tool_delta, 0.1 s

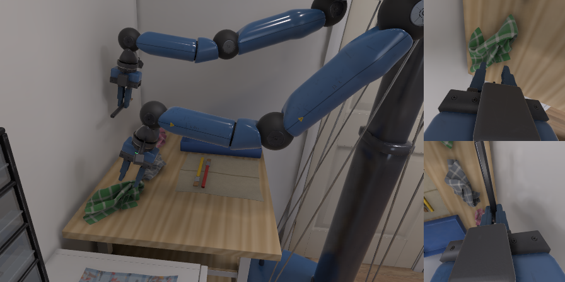R -297 343 964, -17 99 1, -98 -17 4, 12. L -214 485 700, -35 94 1, 93 35 -10, 37. Base. Camera 583, 3 44 90, 100 -6 0

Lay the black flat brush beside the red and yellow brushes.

R501487505500500500496 L500500500 B500500500
